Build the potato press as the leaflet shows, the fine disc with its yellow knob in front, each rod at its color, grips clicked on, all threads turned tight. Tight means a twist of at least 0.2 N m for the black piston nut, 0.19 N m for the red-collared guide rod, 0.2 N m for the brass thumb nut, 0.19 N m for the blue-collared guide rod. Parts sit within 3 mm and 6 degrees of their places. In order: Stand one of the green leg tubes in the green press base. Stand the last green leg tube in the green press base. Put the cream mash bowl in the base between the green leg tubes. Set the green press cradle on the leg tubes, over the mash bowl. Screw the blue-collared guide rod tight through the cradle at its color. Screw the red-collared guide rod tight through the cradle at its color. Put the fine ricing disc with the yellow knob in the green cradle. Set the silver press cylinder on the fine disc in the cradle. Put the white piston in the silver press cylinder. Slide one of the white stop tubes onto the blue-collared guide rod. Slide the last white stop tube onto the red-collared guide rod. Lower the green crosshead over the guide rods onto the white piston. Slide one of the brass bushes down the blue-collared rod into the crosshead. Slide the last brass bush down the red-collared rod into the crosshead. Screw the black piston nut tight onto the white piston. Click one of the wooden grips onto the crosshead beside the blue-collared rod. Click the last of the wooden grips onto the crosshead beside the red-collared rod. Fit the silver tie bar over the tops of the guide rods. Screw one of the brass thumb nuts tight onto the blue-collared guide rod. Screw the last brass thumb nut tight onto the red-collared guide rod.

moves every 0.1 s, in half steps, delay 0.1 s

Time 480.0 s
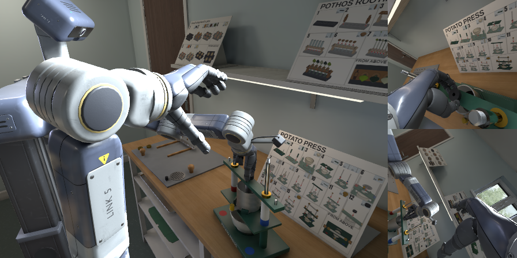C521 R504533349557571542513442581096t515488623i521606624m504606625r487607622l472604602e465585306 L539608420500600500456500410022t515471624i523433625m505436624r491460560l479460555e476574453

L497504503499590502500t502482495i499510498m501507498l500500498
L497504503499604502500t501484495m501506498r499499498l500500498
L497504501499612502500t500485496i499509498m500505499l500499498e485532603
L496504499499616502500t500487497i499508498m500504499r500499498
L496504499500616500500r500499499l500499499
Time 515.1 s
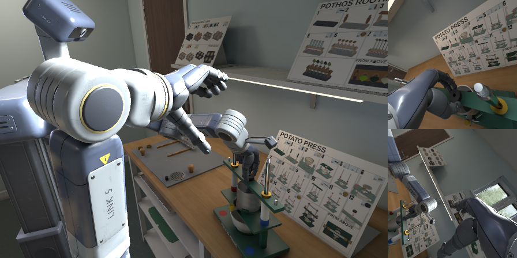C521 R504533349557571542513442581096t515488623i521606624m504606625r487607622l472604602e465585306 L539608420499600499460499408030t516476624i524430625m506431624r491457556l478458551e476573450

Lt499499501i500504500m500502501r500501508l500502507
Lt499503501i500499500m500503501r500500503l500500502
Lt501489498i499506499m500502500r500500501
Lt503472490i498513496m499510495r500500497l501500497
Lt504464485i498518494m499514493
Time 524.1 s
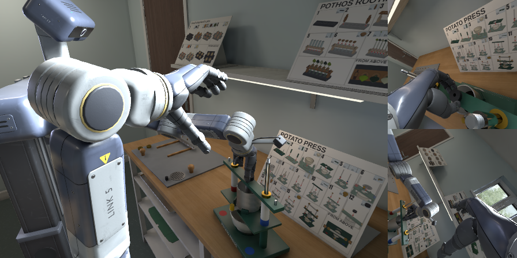C521 R504533349557571542513442581096t515488623i521606624m504606625r487607622l472604602e465585306 L538609420499600500467500406023t516472623i524433625m506436624r490460564l479461558e476572449

L496500501i497519493m500514494r500500497
L497504501t503468487i497519494m500512495l501500498
L497504503498524499500t502471489i498516495m500511496r500500497l500500498
L499504504498560499500t501475491i498514496m500508497r500500497l500500498
L499504504500582500500t499481494i499511497m501505498l500500498e502540585
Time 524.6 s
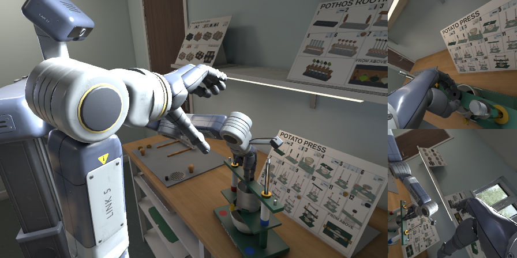C521 R504532349557571542513442581096t515488623i521606624m504606625r487607622l472604602e465585306 L538609420500600501448500414022t519472624i524432625m505438623r490460560l479460555e476576456

L499504502499598502500t495483495i499510497m501502499r500499497l500499498
L502504501497610501500t490485496i499509498m502500500l500499498e489534606
L503502497498618499500t494488496i499511497m501497501r500499498l500499498
L500502494498620499500i499512497r500499498
L496500492497614501500t502488497i499514497m500502500l500499499e475516576
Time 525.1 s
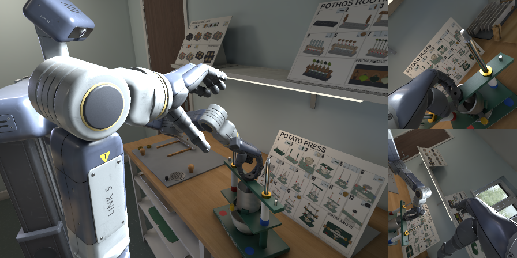C521 R504532350557571542513442581096t515488623i521606624m504606625r487607622l472604602e465585306 L539610421499600501400499499020t512469623i524432625m506438623r490459557l478459552e472585483

L494498494498608499500t504485496i498515496m500506498r500499499l500499499
L494498494496578499500t502479493i499519494m500509496r499498500
L489498488496536499500t504483495i500514497m500504499r499499499l500499499
L486496485t503493498i501510498m500497502r500499499
L486496485497506501500t503506502i502505499m500490504r500503509l501503508
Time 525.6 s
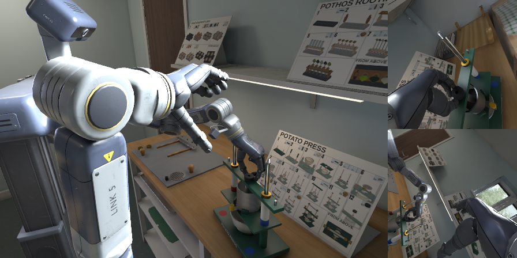C521 R504533350557571541513442581096t515488623i521606624m504606625r487607622l472604602e465585306 L540609423501600502413500550014t513466623i522430626m506444622r490457555l478458550e469586491

Lt503507502i502507499l501503506
Lt503507502i502508499m500495502
Lt502505501i502509498r500499503l500500502
Lt502503501i502510498r500500502
Li502510497
Lt501501500i502511497l501500502
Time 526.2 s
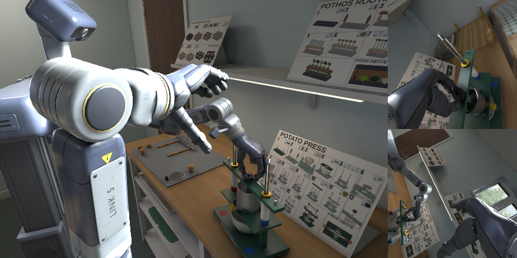C521 R504533349557571541513442581096t515488623i521606624m504606625r487607622l472604602e465585306 L541609422501600501414500551025t515473625i522431626m506435625r490460566l478461558e470585491

Lt501501500i502512497
Li502513497
Lt500499500i501514496
hold
Li500515496
Lt499503500i501511496m500495500
Lt499507500i501507496m500492500
Lt498508499i501506496
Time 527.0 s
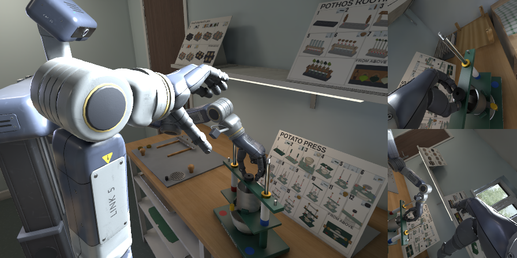C521 R504533349557571542513442581096t515488623i521606624m504606625r487607622l472604602e465585306 L540609421500600501414500551028t516475625i525434625m506431625r490460566l479461560e470585491

Lt499508500i501501499
Lt499502500i501499500
Lt500499500i500497501
Lt500497500i500496501
Li499496501
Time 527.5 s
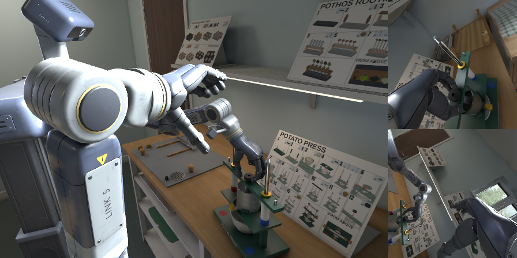C521 R504532349557571542513442581096t515488623i521606624m504606625r487607622l472604602e465585306 L539609420500600500415500552036t515481624i526432624m506427625r490460566l479461560e469586490

Li498496501
L494498498
hold
hold
hold
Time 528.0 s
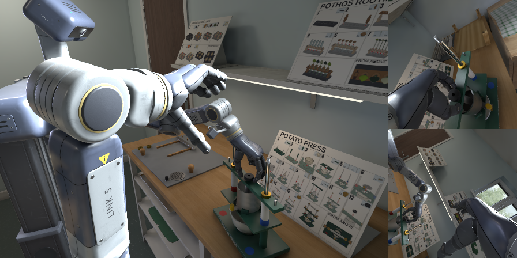C521 R504532349557571542513442581096t515488623i521606624m504606625r487607622l472604602e465585306 L539609420500600500415500552037t515479625i524428625m506427625r490460566l479461560e470586490

L497498501500456500500
L497496497500418500500t500496500i500503500m500504500
L496496494501438498500t500494500i500504500m500505500e514488471
L496496499501476498500i500504500m500505500
Lt500495500i500505500m500505500
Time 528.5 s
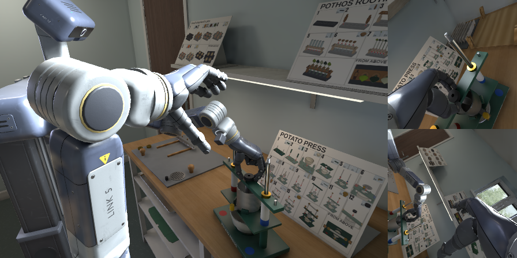C521 R504533349557571542513442580096t515488623i521606624m504606625r487607622l472604602e465585306 L539609419500600500401500514029t515475625i524431625m506431626r490460566l479461560e472584486

Lt500500499i500504500m500501500
Li500505500
Lt501486496i499505498m500507497r500499499l500500499
Lt502473492i498511497m500513495r500500497l500500497
L496498501500502500500i498511496
L497498501500514500500t503472491i498514496m500513495r500500497l501500497
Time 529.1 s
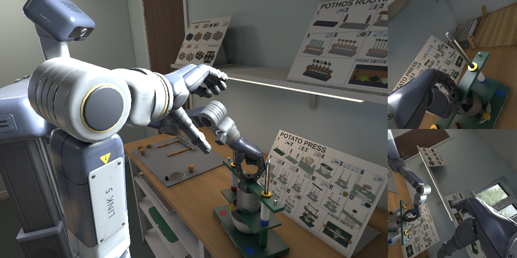C521 R504533349557571542513442581096t515488623i521606624m504606625r487607622l472604602e465585306 L539609420500600501401500514023t515472624i524433625m506434625r490460564l479461558e471584486

L499500502500526500500t503473490r500500497l501499498
L499500504500532500500t503469488i497516495m499515494r500500497l501499498
L497500503500534500500t502466485i497519493m499516493r500500497l500500498
L497500501500534500500t501463483i497521492m499517492r500500497l500500498
L497498501500532500500l500500498
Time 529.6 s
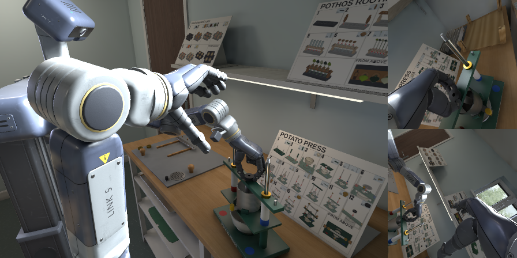C521 R504532349557571542513442581096t515488623i521606624m504606625r487607622l472604602e465585306 L539609420500600501408500539021t519471624i524433625m505436625r490460560l479460554e470585489

L497498501498520499500t498464483r500499497l500499498
L497498501498508499500t496465484l500499498
hold
hold
Lt494465484r500498499l500499499
Lt498472488i498517494m502513494r500499500
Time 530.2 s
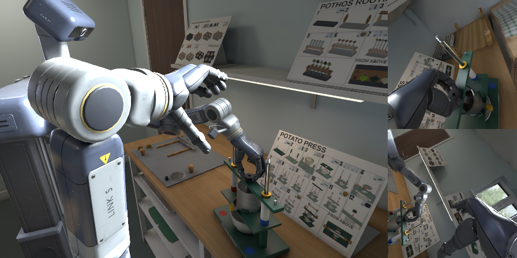C521 R504533349557571542513442581096t515488623i521606624m504606625r487607622l472604602e465585306 L539609420500600500413500549020t521470624i524434625m503436624r490458556l478458551e470585490

Lt497489497i499506498m501505498l501500500
Lt500501500i500499500m500499500r500501501l500501501
Lt499502500i499498500m499498500r500501500
Lt499503500i500497500m500497500
Lt499503500i500497500m500496500
Lt497507500i500495500m501494500r500501502l501501502
Lt496506500i500498500m502494500r500501506l501503503
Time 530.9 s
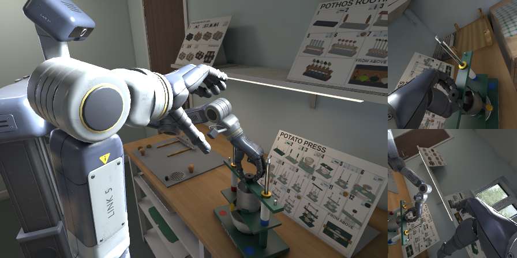C521 R504533349557571542513442581096t515488623i521606624m504606625r487607622l472604602e465585306 L539609420500600500413500550029t521474624i524429625m503431625r490459557l478459552e470585490

Lt496504500m503497500l501501505
Lt497501500
Lr500500502l500500502
Lt498500500r500500502l500500502
Lr500500502
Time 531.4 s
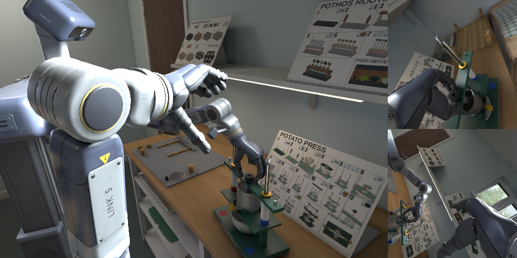C521 R504533349557571542513442581096t515488623i521606624m504606625r487607622l472604602e465585306 L539609420500600500413500550037t516479624i524427625m506427625r490461564l479461557e470585490

Ll500500502
Lr500500502
L496498501500496500500r500499501
L496500501500470500500
L496500499500440500500
L497498497500424500500e516488463
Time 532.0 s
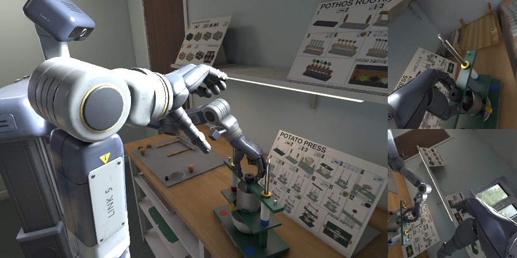C521 R504532349557571542513442581096t515488623i521606624m504606625r487607622l472604602e465585306 L539609420500600500406500535037t515479624i524427625m506427625r490460566l478461559e470586489

L496498499502424501500t500498500i500503500m500502500
L497496501503450499500t500496500i500505500m500504500
L497498501501482498500
Lt500497500i499505500m500504500
L497500503500500500500t500497500i500505500m500504500
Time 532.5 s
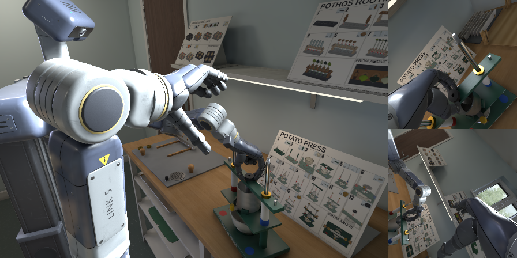C521 R504533349557571542513442581096t515488623i521606624m504606625r487607622l472604602e465585306 L539609420500600500400500491028t515475624i524432625m506431625r490460566l478461559e473584481

Li500502500m500504500
L496498501t500501500m500499500
Lt501488497i498507498m500505498r500500499
Lt503473491i498515495m499512495r500500497l501499498
Lt504463484i497521492m499519492
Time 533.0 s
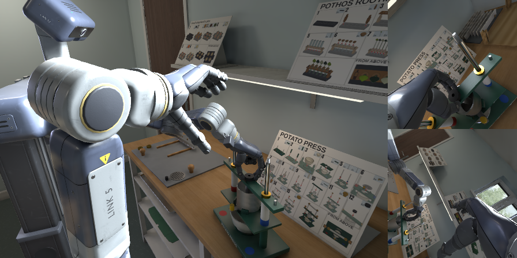C521 R504533349557571542513442581096t515488623i521606624m504606625r487607622l472604602e465585306 L539609420500600501400500491024t516472623i524434625m506433625r491460565l479461559e473583481

L495498503500502500500r500500497l501499497
L497498503500520500500t503465484i497521492m500519492r499500497
L497498503500542500500l500500498
L494498504500552500500m500518492r500500497l500500498
L495498503498554499500t498465484m499516493l500500498e489504532
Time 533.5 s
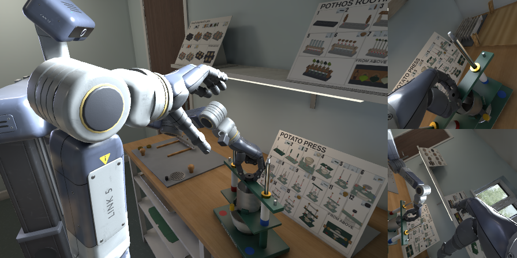C521 R504533349557571542513442581096t515488623i521606624m504606625r487607622l472604602e465585306 L539609420500600501401500516021t522471623i525434625m506436624r490460560l479460555e471585486

L494498500498554499500t495465484i495522492r500499497l500499498
L492498498500552500500
L494498498500536500500t495465484i496524491m501511494r500499498l500499498
hold
Lt493466485i499526491m501510495r500499499l500499498
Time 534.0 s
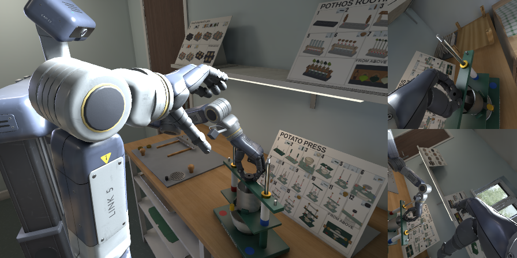C521 R504533349557571542513442581096t515488623i521606624m504606625r487607622l472604602e465585306 L539609421501600501413500549020t522471623i521432626m505439624r490459557l478459552e470585491

Lt492466484
hold
Lt496469487i499524492m500510495r499499499
Lt495485495i500511497m500504498r500499500
Lt500501500i499500500m500499500r500501500
Lt500502500i499498500m500498500r500501500
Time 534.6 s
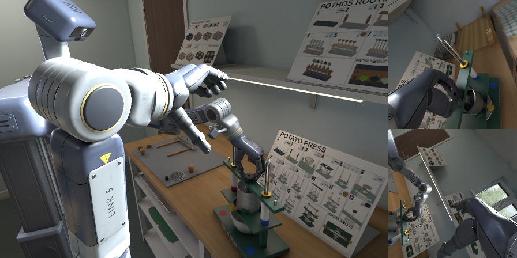C521 R504533349557571542513442581096t515488623i521606624m504606625r487607622l472604602e465585306 L539609421501600501413500548022t522472623i523431626m505438624r490458556l478458551e470585491

Lt500503500i499498500m500497500
Lt499503500i500497500m500496500
Lt497506500i500495499m501492500r500500503l501502502
Lt495505501i501496500m501491501r500501504l500501502
Lt495504501i501500500m501492501r500503505l501502505
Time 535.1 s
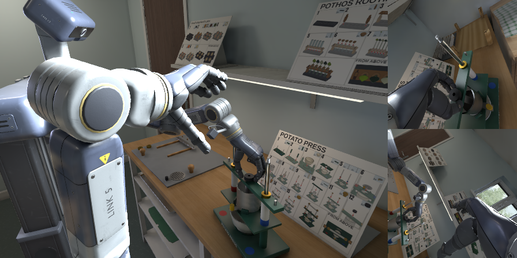C521 R504533349557571542513442581096t515488623i521606624m504606625r487607622l472604602e465585306 L539609420500600501413500550036t520478624i522425625m506429624r490459559l478459552e470585490

Lt496501501i501502500m501497501r500501506l500501503
Lm500501500l501502504
Li501501500m500502500r500499503
Lt499500500r500500502l501501503
Ll500500502
L499492502r500500501
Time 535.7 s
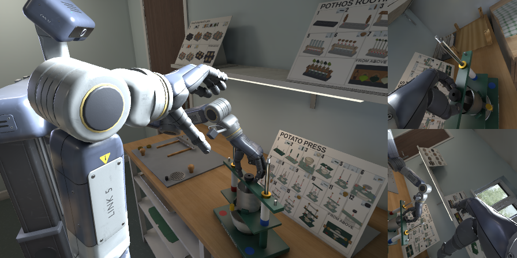C521 R504533349557571542513442581096t515488623i521606624m504606625r487607622l472604602e465585306 L539609420500600501413500550037t516479625i524427626m506427625r490460565l479461558e470585490

L502482507l500499501
L514472521500502500500
L531468540500504500500t500501500i500499500m500499500
L541472562503506497500
L540484583508506496500e496478530
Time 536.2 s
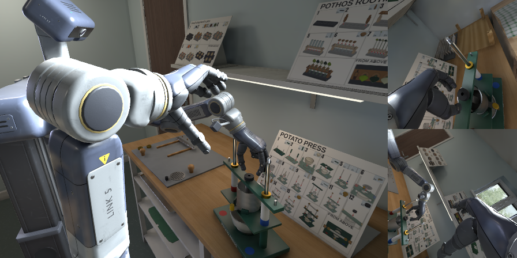C521 R504533349557571542513442581096t515488623i521606624m504606625r487607622l472604602e465585306 L544603426500600501414500551038t515480625i524427626m506427625r490460566l479461559e471581492

L523498596510502495500t500502500i500498500m500498500e486490542
L503512600511500491500t500501500i500499500m500499500e473510550
L483522597511498491500t500502500i500498500m500498500
L466530592513494494500i500499500m500499500
L453534586513492494500t500502500m500499500
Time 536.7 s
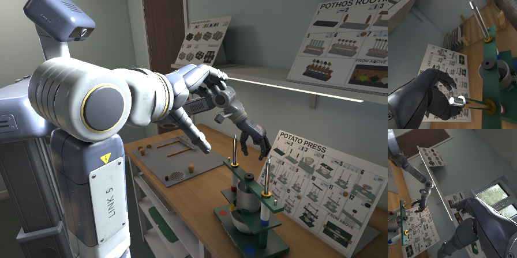C521 R504532349557571542513442581096t515488623i521606624m504606625r487607622l472604602e465585306 L547606453507599511414500552042t515481625i524425626m506425625r490460566l479461559e462584506

L446536581511490493500
L441538577510490495500i500499500m500499500e430540547
L435538576510490495500e427538541
L432540572509492497500t500501500m500499500e422542533
L431542570509492497500e419542524
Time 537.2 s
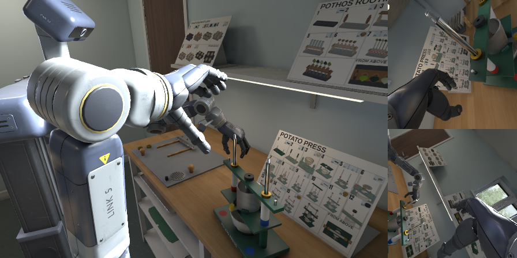C521 R504533349557571542513442581096t515488623i521606624m504606625r487607622l472604602e465585306 L532616475511597522410501544044t515483625i524423626m506423625r490460566l479461559e442597518

L431540568509492497500e413540516
L430540565507492498500e410540506
L430542565506492500500e406540499
L430542565506492500500e404538492
L428542565505494497500e401534482
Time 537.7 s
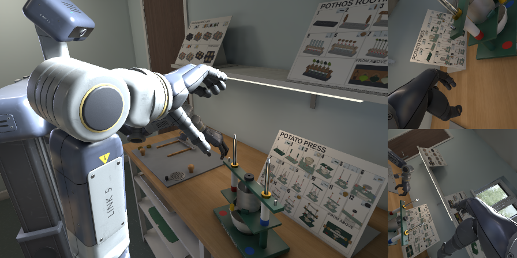C521 R504532349557571542513442581096t515488623i521606624m504606625r487607622l472604602e465585306 L513628494512595530407500537045t515483625i524423626m506423625r490460566l479461559e415609519

L428542565505496497500
L430544565504496499500
L431544568504496501500
L435540563504496501500e421504472
L445534553e433496480
